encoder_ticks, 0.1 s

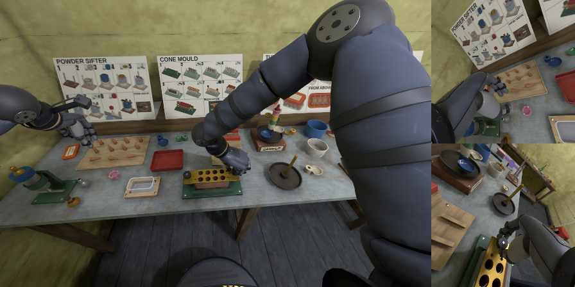R joints 124 -1 -140 103 119 -79 172, 444 -112 85, 1 -1 -100, -12 -99 1, 18, tips 6 30 123, 25 59 125, 5 66 126, -10 43 57, -22 41 52. L joints 108 75 -97 115 -113 78 -120, 522 379 208, 0 0 -100, -95 -33 0, 22, tips 15 -29 124, 24 -65 126, 6 -66 125, -10 -40 66, -21 -39 59. Torso joints 611. Base. Camera 133 -5 545, 71 -7 -71, -10 -100 0
3459,2033,461,3216,3402,1154,4005,18,6,30,123,25,59,125,5,66,126,-10,43,57,-22,41,52,3273,2906,948,3357,757,2937,685,22,15,-29,124,24,-65,126,6,-66,125,-10,-40,66,-21,-39,59,611,0,0,2048

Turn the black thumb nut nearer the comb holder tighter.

3462,2032,459,3218,3421,1157,4010,3,27,61,110,21,47,120,6,46,117,-10,43,56,-22,42,51,3275,2908,949,3358,758,2937,683,22,15,-29,124,24,-66,126,6,-66,125,-10,-40,66,-21,-39,60,610,0,0,2048
